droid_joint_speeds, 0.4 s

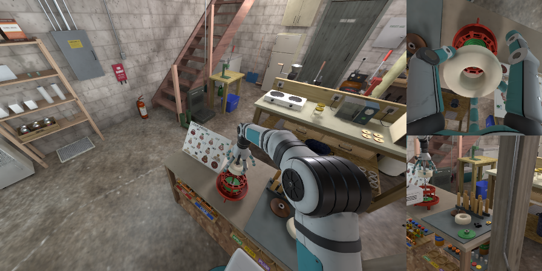R joints -42 37 82 0 60 -12, 519 413 302, 0 -1 -100, 59 81 -1, 108, tips 0 -66 147, 89 -29 145, 36 48 146, -35 48 147, -89 -29 145. Torso joints 799. Base. Camera 7 245 954, 57 49 -66, 65 -76 0

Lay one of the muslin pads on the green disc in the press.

[-0.01, 0.24, 0.03, 0.00, -0.27, 0.01, 0.41, 0.000, 0.000, 0.000, 0.000, 0.000, 0.000, 0.000, 0.000, 0.000, 0.000, 0.000, 0.000, 0.000, 0.000, 0.000, 0.000, 0.000, 0.000, 0.000]
